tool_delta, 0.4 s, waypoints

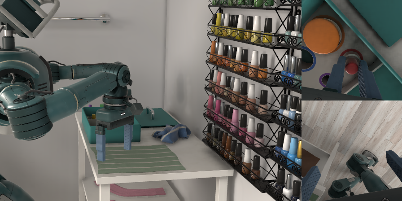R -89 405 1258, 0 100 0, -53 0 -85, 110. L -126 512 2131, 5 100 5, 73 0 -69, 22. Base. Camera 1273, 0 20 98, 100 -2 0

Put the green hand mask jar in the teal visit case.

R500500500 L501500486500500500511
